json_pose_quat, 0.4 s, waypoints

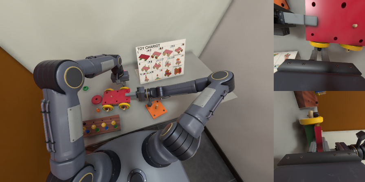R 414 -69 75, 25 96 -14, 5 13 99, 17. L 502 -65 78, -6 -14 -99, 24 96 -15, 13. Base. Camera 42 -23 669, 54 -17 -82, -29 -96 0
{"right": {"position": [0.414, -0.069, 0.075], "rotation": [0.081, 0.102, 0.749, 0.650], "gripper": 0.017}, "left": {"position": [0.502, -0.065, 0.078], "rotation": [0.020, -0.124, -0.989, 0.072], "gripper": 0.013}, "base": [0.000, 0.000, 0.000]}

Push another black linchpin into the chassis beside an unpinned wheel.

{"right": {"position": [0.414, -0.068, 0.077], "rotation": [0.084, 0.098, 0.745, 0.655], "gripper": 0.007}, "left": {"position": [0.502, -0.066, 0.067], "rotation": [0.020, -0.124, -0.990, 0.071], "gripper": 0.000}, "base": [0.000, 0.000, -0.001]}
